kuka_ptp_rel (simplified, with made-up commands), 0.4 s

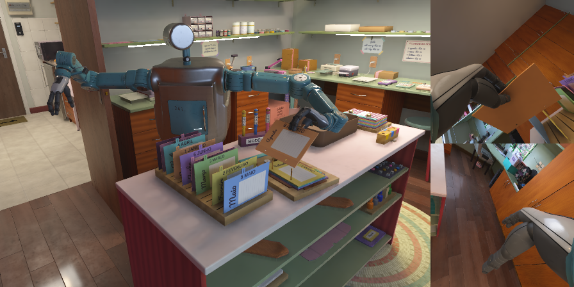R joints -42 83 84 113 87 -84 16, 432 -477 1049, 0 0 -100, 100 0 0, 96, tips 15 -12 123, 21 106 124, 4 106 125. L joints 100 83 -110 63 29 75 65, 533 489 1023, 62 -66 -42, -29 31 -91, 0, tips 16 -40 124, 22 -53 125, 4 -54 125. Torso joints 215. Base. Camera 1562 395 1385, -91 -17 -38, -17 99 -3

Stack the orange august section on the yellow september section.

L: PTP_REL {A1 -9.70, A2 0.67, A3 -3.27, A4 -6.24, A5 4.47, A6 12.13, A7 -5.91}
